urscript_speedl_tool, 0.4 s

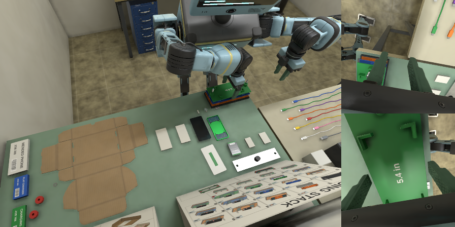R 304 803 646, 0 100 0, -30 0 95, 100. L 516 695 644, 0 100 0, 28 0 -96, 36. Base. Camera 867, 0 85 52, 100 0 0

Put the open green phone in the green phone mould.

speedl(in_tool([0.036, -0.046, -0.119, 0.00, -0.01, -0.41]), a=5) # right
rq_move(29) # right
speedl(in_tool([0.000, 0.000, 0.000, 0.00, 0.00, 0.00]), a=5) # left
rq_move(171) # left
set_base([0.000, 0.000, 0.000])
